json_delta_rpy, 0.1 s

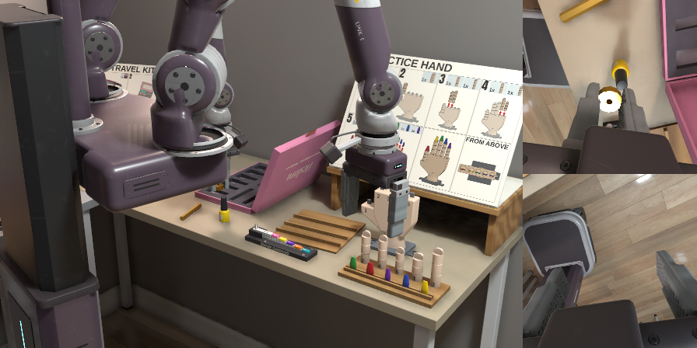R 284 -384 1012, 0 0 -100, 0 -100 0, 94. L 338 165 883, -1 1 -100, 99 -13 -1, 23. Base. Camera -478 -1083 1494, 56 74 -37, 80 -61 -1

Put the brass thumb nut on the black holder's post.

{"left": {"position": {"x": 1.7, "y": -22.1, "z": -3.2}, "rotation": {"roll": -0.1, "pitch": 0.1, "yaw": 9.9}, "grip": 0.00}}
